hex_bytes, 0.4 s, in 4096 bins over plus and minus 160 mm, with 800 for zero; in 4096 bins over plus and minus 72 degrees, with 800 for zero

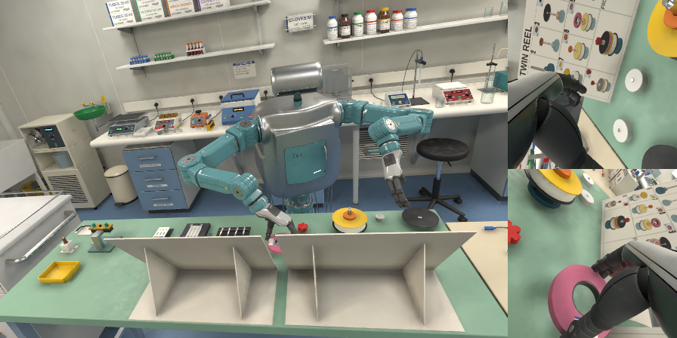R 0 654 775, -1 100 -5, 88 -1 -47, 93, tips 15 -7 125, 21 101 126, 4 102 125. L 408 562 825, 43 88 -20, 42 0 91, 96, tips 15 27 115, 21 -120 115, 4 -120 117. Base. Camera 715, -6 44 90, 99 14 0

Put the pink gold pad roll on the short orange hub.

7FD7FF7B18008008002E6800800800800800800800800800800800800800800800000800800800800800800800800800800800800
